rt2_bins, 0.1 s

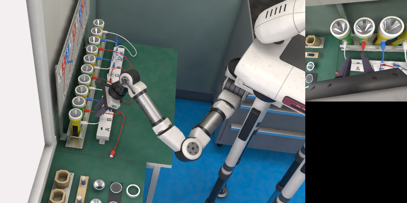R 676 391 929, 40 35 -85, 67 -74 1, 30. Base. Camera 24 1297 2285, 28 -60 -75, -84 -53 12

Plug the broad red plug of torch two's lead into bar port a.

0 113 131 123 130 131 162 185 128 128 128
